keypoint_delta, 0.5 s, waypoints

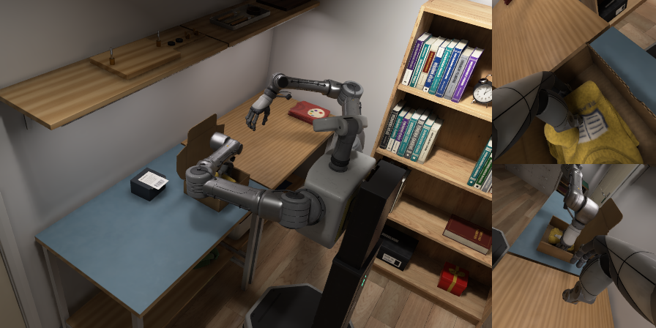R 181 1149 1838, -1 100 0, -75 -1 -66, 58, tips 13 14 134, 25 88 136, 7 88 136, -12 88 132. L 21 1348 1625, -23 92 -33, -51 -40 -76, 17, tips 16 -34 135, 25 -67 135, 6 -67 135, -12 -67 132. Base. Camera 2161, 6 60 80, 99 -10 0

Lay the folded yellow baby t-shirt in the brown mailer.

R500500500503500502496500496t500500500i500500500m500500500r500500500 L489482484530526542541509559t499504500i500495500m500495500r500496500 B500500500
